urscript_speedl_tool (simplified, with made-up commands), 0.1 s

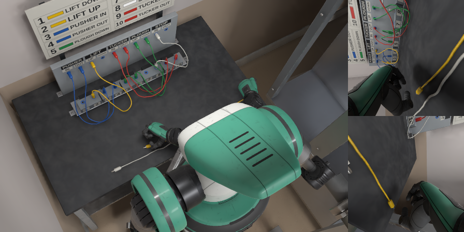R 435 1444 761, 57 74 34, -52 0 86, 9, tips 17 29 106, 18 64 107, 6 43 74, -10 40 66, -22 39 60. L -14 1452 521, -60 74 -30, 45 1 -89, 9, tips 17 -30 107, 17 -65 108, 6 -43 74, -10 -40 66, -22 -39 59. Base. Camera 1492, 6 91 40, 100 -7 0

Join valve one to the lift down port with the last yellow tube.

right: speedl(in_tool([0.039, -0.013, 0.043, 0.00, 0.00, 0.00]), a=5)
right: rq_move(230)
right: set_thumb([0.000, 0.000, 0.000])
right: set_index([0.000, 0.000, 0.000])
right: set_middle([0.000, 0.000, 0.000])
right: set_ring([0.000, 0.000, 0.000])
right: set_little([0.000, 0.000, 0.000])
left: speedl(in_tool([0.025, 0.015, 0.025, 0.00, 0.00, 0.00]), a=5)
left: rq_move(231)
left: set_thumb([0.000, 0.000, 0.000])
left: set_index([0.000, 0.000, 0.000])
left: set_middle([0.000, 0.000, 0.000])
left: set_ring([0.000, 0.000, 0.000])
left: set_little([0.000, 0.000, 0.000])
set_base([0.000, 0.000, 0.00])
